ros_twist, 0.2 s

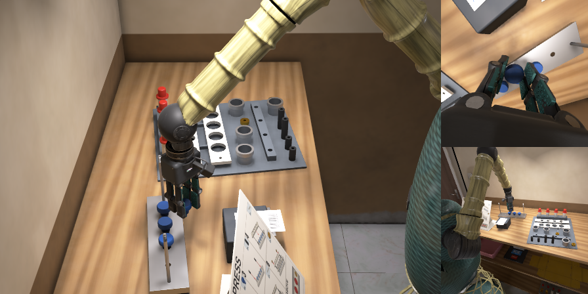R 700 135 123, -1 -1 -100, 39 92 -1, 34. Base. Camera 200 1129 1088, 31 -75 -59, -93 -37 -2

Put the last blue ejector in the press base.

twist: {linear: {x: -0.010, y: 0.237, z: -0.004}, angular: {x: 0.01, y: 0.00, z: -0.35}}
gripper: {position: 0.025}
cmd_vel: {linear: {x: 0.000, y: 0.000}, angular: {z: 0.00}}
